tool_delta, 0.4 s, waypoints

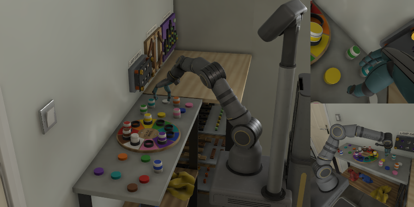R 5 870 1837, 0 100 0, -94 0 34, 50, tips 12 8 104, 17 70 105, 3 71 105. Base. Camera 952, -2 44 90, 100 4 0

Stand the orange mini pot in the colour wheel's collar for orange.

R395460514500500518501t500500500i500500500m500500500 B500500500
